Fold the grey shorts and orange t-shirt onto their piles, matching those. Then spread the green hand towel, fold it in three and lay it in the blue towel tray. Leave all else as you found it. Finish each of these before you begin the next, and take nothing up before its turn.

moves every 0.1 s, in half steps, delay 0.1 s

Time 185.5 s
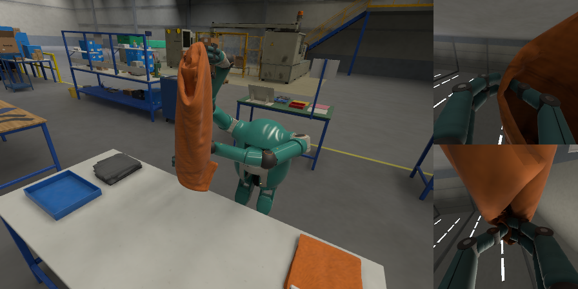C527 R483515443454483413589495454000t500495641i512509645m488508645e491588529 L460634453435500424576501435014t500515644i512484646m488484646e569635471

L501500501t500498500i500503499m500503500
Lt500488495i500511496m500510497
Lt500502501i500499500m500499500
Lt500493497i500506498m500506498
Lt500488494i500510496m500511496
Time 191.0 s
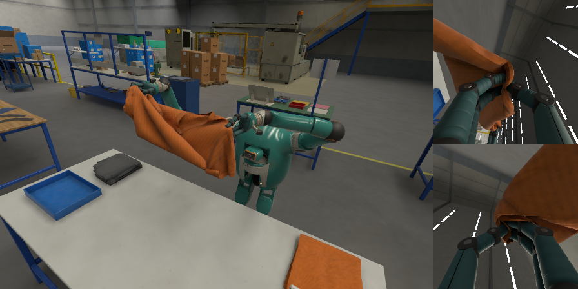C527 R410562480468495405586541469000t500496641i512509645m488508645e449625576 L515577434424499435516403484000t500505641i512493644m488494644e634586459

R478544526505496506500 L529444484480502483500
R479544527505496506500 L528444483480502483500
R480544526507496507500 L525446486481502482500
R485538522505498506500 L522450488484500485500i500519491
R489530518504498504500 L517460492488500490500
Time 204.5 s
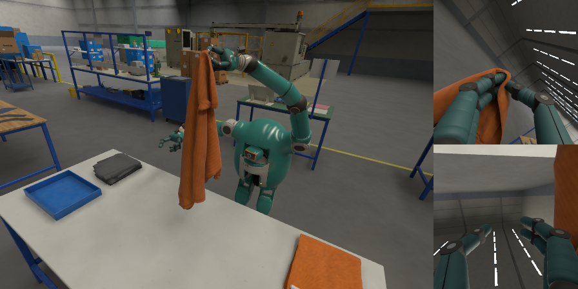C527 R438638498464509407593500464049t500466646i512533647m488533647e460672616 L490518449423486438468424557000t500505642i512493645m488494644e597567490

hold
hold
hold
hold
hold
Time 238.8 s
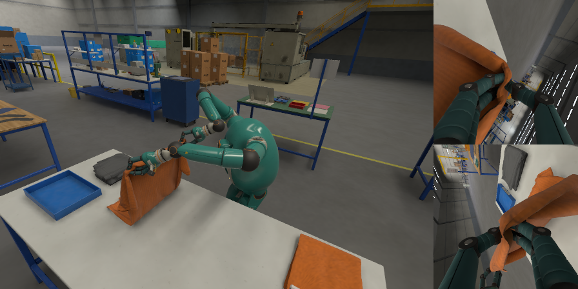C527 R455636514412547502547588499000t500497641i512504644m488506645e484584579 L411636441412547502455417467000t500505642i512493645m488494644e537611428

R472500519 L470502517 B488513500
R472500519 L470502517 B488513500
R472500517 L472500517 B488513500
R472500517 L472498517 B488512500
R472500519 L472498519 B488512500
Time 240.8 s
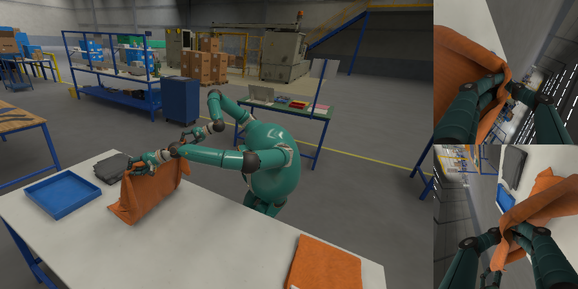C527 R455636513412547503547588499000t500497641i512504644m488506645e502586583 L411636441412547502455417467000t500505642i512493645m488494644e537613427

R482500514 L482500514 B492508500
R482498514 L482500512 B492508500
R486498510 L482500510 B493507500
R488498508 L486500508502500500500 B494506500
R486500510 L486500510 B494506500
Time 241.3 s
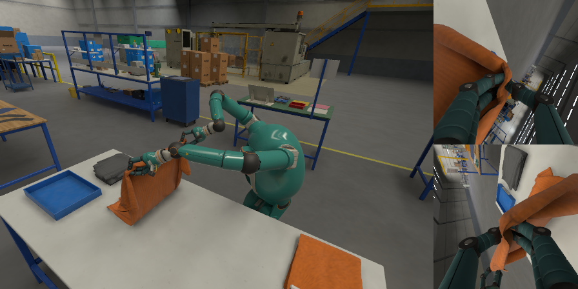C527 R456636513412547503547588499000t500497641i512504644m488506645e505587583 L412636441411546502455417467000t500505642i512493645m488494644e537615429

R486502510 L486502508 B495506500
R490500508 L488500506 B495505500
R492500506 L490500504 B496504500
R492500508 L492500506 B496504500
R492500506 L492500506 B497503500
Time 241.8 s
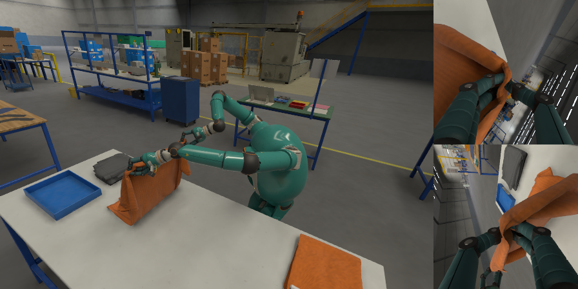C527 R456636513412547503547588499000t500497641i512504644m488506645e508588583 L412636441412547503455417467000t500505642i512493645m488494644e537616430

R494500504 L494500502 B498503500
R496498504 L494500502 B498502500
hold
R500500502 L498500502 B499501500
hold
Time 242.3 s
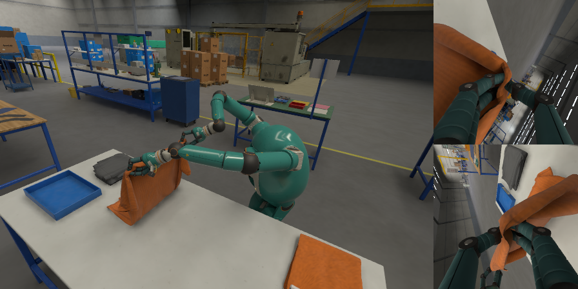C527 R456636513412547503547588499000t500497641i512504644m488506645e509588583 L412636441412547503455417467000t500505642i512493645m488494644e537616431

hold
hold
hold
hold
R500500500
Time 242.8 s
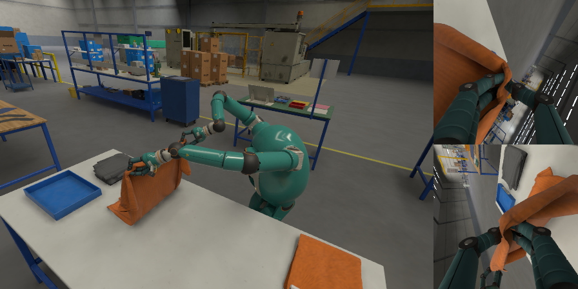C527 R456636513412547503547588499000t500497641i512504644m488506645e509588583 L411636441412547503455417467000t500505642i512493645m488494644e537616431

hold
L500500500
hold
hold
hold
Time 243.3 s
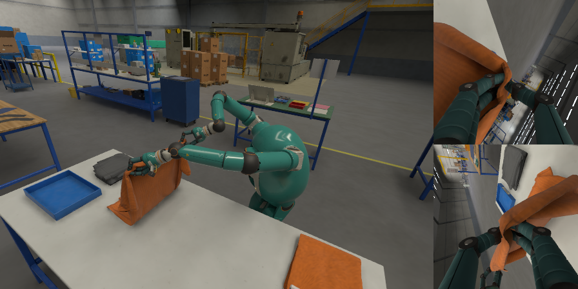C527 R456636513412547503547588499000t500497641i512504644m488506645e509588583 L412636441412547503455417467000t500505642i512493645m488494644e537616431

hold
hold
R506504498 L504504496
R512510494 L510510494498502498500
R518516488498500498500 L516518490
R522520486498500496500 L522520486498500496500
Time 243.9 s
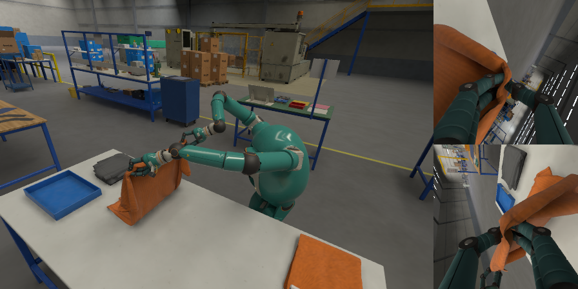C527 R457638512412547503547588499000t500497641i512504644m488506645e508588582 L413637440412547503454417468000t500505642i512493645m488494644e539616428

R528526483500500496500 L528526483498500496500
R532530481500500496500 L532530481498502496500
R534536479500500494500 L534536477496502496500
R538538477500500494500 L536536477496502494500
R538538477500500494500 L536538477496502494500
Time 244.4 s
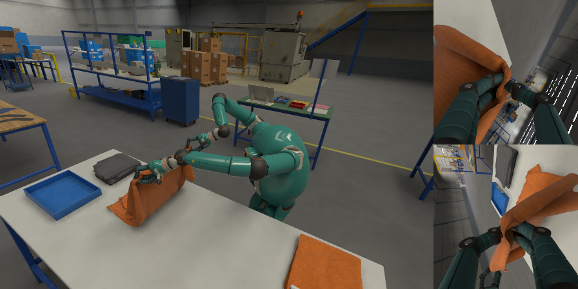C527 R465646507414551502551586498000t500497641i512504644m488506645e508591575 L421646435414550502451418470000t500505642i512493645m488494644e546617420

R538536477500500494500 L538538477498502494500
R538538477 L538538477498500494500
R536538477500500496500 L536538477496500494500
R536538477500500494500 L536538477496502494500e528500479
R536538477500500494500 L536538479e528500479
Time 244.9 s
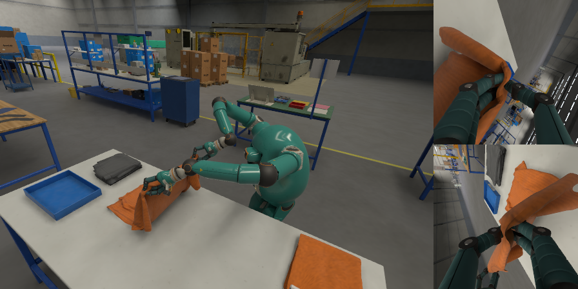C527 R476656501416555502555584498000t500497641i512504644m488506645e508596565 L432656429417555502446420473000t500505642i512493645m488494644e554618413

R538538477500500494500 L536536479498502496500
R538538479500500494500 L536540477498502494500
R536536479500500494500 L536536477498502494500
R536538477500500494500 L538540477496502494500
R536540477500500494500e511516464 L536540477496502494500
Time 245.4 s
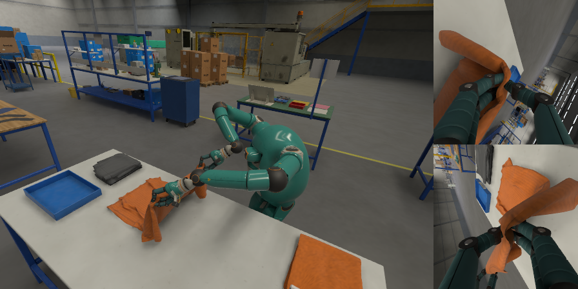C527 R486667494419559502559581498000t500497641i512504644m488506645e509602555 L442667423419559502442422476000t500505642i512493645m488494644e562620407

R536538477500500494500 L536538477498502494500
R538538477 L536538477498502494500
R538538479498500496500 L536538477498502496500
R536538479500500494500 L536538477498502496500
R536538477500500494500 L536538479496502494500
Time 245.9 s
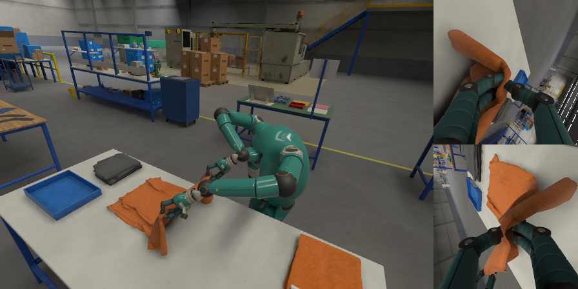C527 R496678488422563502563578498000t500497641i512504644m488506645e513608545 L452678416422563502438424478000t500505642i512493645m488494644e570622403

R536538477500500494500 L536538477496502494500
R536540479500500494500 L536540477498502494500
R536540479500500494500 L534540477498502494500
R536540479500500494500 L534540479498502494500
R534540479498500494500 L536540479496502494500
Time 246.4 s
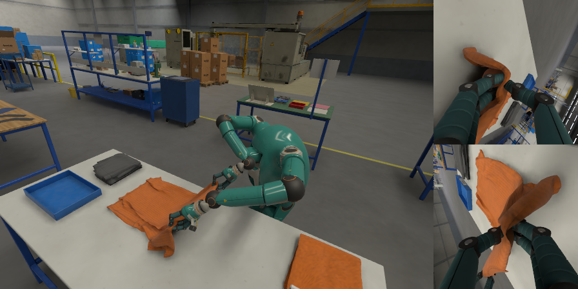C527 R506689482426567503567574498000t500497641i512504644m488506645e517616537 L462688410426567502434427482000t500505642i512493645m488494644e576624400

R534538479498498494500 L536540479496504494500
R536540479500498494500 L534540477496504494500
R536542479500500494500 L532542479496504494500e512502496
R534542479500500494500 L534542479496504494500e512502496
R534540479500500492500 L534540477496504494500e512504496
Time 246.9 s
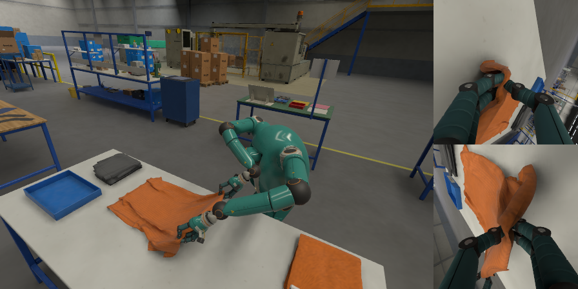C527 R516700476429571502571571498000t500497641i512504644m488506645e522625530 L472700404429571502430430487000t500505642i512493645m488494644e580625398

R534542479500500492500 L534542479494504492500
R534542479498500494500 L532540479494506494500
R532544481498500494500 L532546479496504492500
R530542481500500492500 L530544479496502492500
R530542483500500492500 L528542483498502494500
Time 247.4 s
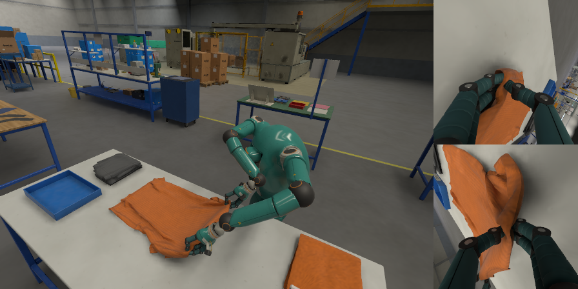C527 R525711470434575502575566497000t500497641i512504644m488506645e528634524 L481711399434575502425435492000t500505642i512493645m488494644e583628398

R528542485500500494500 L526542485500502494500
R522536486498498496500 L520538486
R516530490498498496500 L514530490500500496500
R510524494500500496500 L512524492
R508516494 L508516494
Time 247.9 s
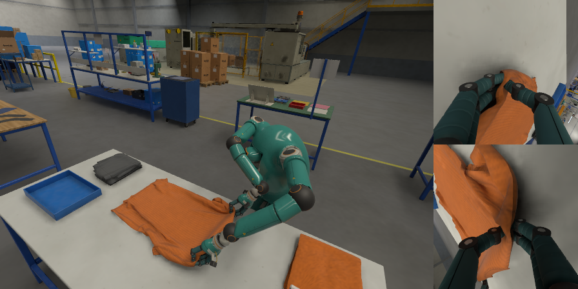C527 R531721467438578501578562498000t500497641i512504644m488506645e532641521 L487721395438578502422438493000t500505642i512493645m488494644e583631397

R506508496 L504510496500500498500
hold
L500500500
R500500502
hold
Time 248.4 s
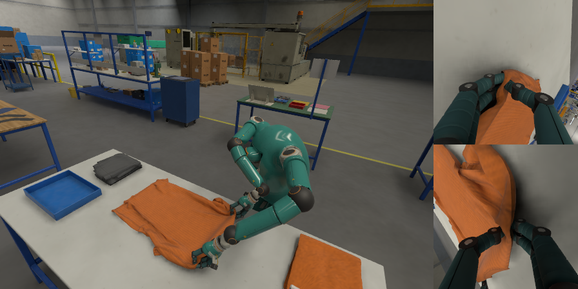C527 R532723466438579502578562498000t500497641i512504644m488506645e533642521 L488723395439579502421439494000t500505642i512493645m488494644e583632397

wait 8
Rt500519488i500484492m500481490 Lt500482490i500516492m500514493
Rt500511494i500491496m500489494 Lt500487494i500511495m500510496
Rt500496501i500504501m500501499 Lt500489495i500510496m500508496
Rt500489504i500510503m500507501 Lt500496498i500504498m500503498
Rt500488504i500511503m500508501 Lt500505502i500497501m500496501
Rt500489504i500509503m500508502 Lt500510503i500494501m500493502
Rt500496502i500503501m500503501 Lt500510503i500493501m500493502
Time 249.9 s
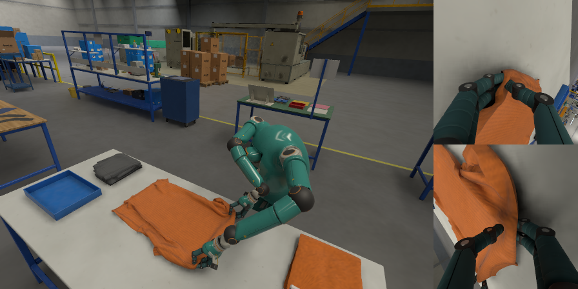C527 R532723466438579502579562498011t500485645i512514647m488513646e533642521 L488723394439579502421439493001t500509644i512491646m488490645e583632397

Rt500499500 Lt500507502i500495501
Rt500499499i500501499m500502499 Lt500505501i500495501m500495501
Lm500497500
R500498500m500502500 L500498500
Li500499500
Rt500497500i500503500m500503500 Lt500503500i500497500m500497500
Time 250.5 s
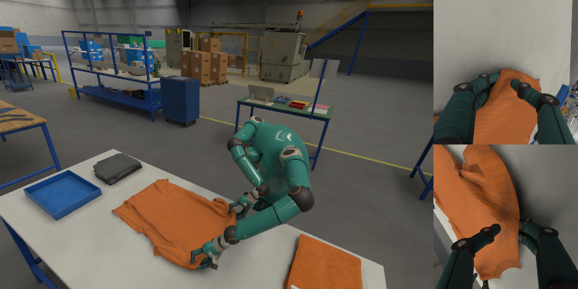C527 R532723466438579502579562498016t500483645i512516646m488516646e533642521 L488723394439579502421439493017t500517646i512484647m488484647e583632397

Ri500503500m500503500 Li500497500
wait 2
Rt500497500i500504500m500503500 Lt500503500i500497500m500497500
Rm500503500 Lt500503500i500497500
R500498500
Ri500501500
R504498498500500498500t500498500i500502500m500502500 L504498500t500502500i500498500m500498500
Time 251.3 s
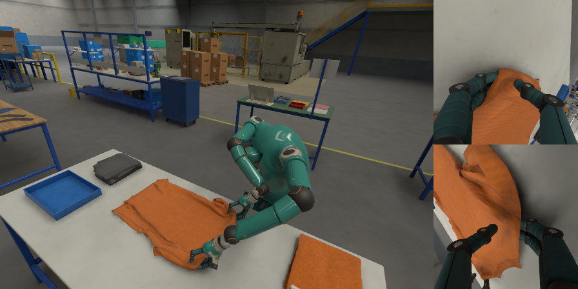C527 R532723466438579502579562498027t500477645i512522646m488522647e533642521 L488723394439579502421439493027t500523646i512478647m488479647e583632397

R512494492498498496500 L514494498
R522488486496498492500t500495500i500504500m500505500 L524488494t500505500i500495500m500495500
R530482483494498488500m500504500 L536482491t500504500
R528476483494498486500t500496500i500504500m500504500e496482500 L540476491500498500500t500504500i500495500m500495500
R518470488492500488500 L538470495504492498500m500497500
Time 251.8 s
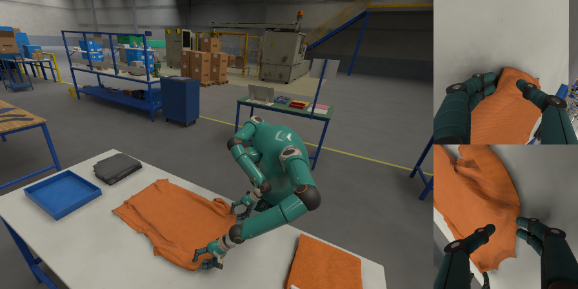C527 R538719463445584498584555497037t500472645i512526647m488526647e533640521 L495719393438579501421439493037t500528646i512474647m488474647e591628396

R506464494492504490500 L530466499510486496500
R498462498492506492500t500499500m500501500 L522460498514480494500
R494460500492506494500 L520460498516478492500
R494458500492506496500 L518456498516478492500
R494458500492506496500 L516456500516476492500
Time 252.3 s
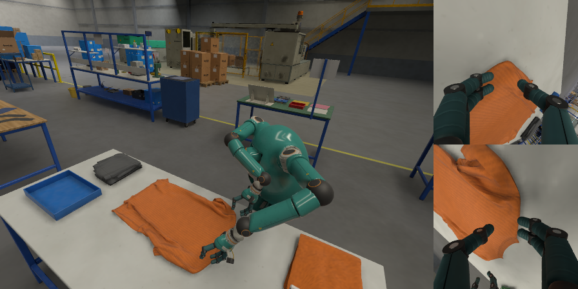C527 R538708462451587494587548489040t500471645i512528647m488528647e527634524 L502708392443582501421445472040t500529646i512472647m488472647e599622396

R492458500492508494500 L514458502516476492500
R492460502492508494500 L510460504516476494500
R490462504492510494500 L508462508514478494500
R488466508492514494500 L508464512514478494500
R484468512490516496500 L508466514514476494500
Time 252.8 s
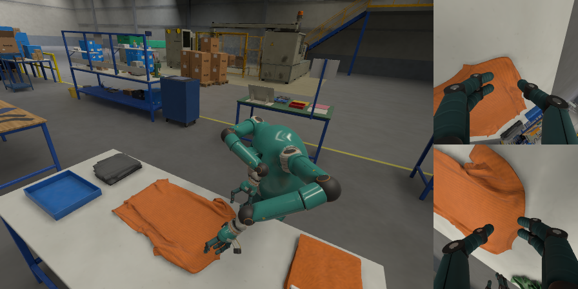C527 R536698462455589491588542477040t500471645i512528647m488528647e522629529 L505698394448585500427456448040t500529646i512472647m488472647e604618397

R476468518488518496500 L508470516514474494500
R470468523488518494500 L508470518514474494500
R461470531490520494500 L508470520514476494500
R457472535490520496500e461482545 L510470520514476494500
R453474539488520496500e461482551 L510472522514476494500
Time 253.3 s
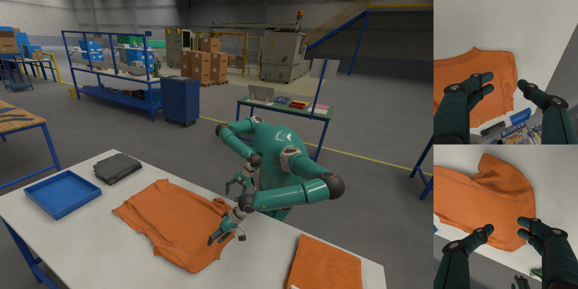C527 R527689469458590489584534458040t500471645i512528647m488528647e513625538 L508689399452588500440468427040t500529646i512472647m488472647e607616398

R449474543488518494500 L509474526514476494500
R447474545490518494500 L507474526512476494500
R447480545490518496500 L505478526512478494500
R453482539492514496500 L506482524510482496500
R465486529494510496500 L504488518508486496500
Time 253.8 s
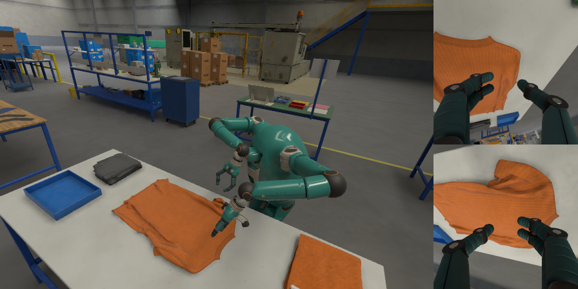C527 R513683481460591487577525442040t500471645i512528647m488528647e503623555 L510683406457590500456479413040t500529646i512472647m488472647e608614398

R476492522496508498500 L502492512506490498500
hold
hold
hold
hold
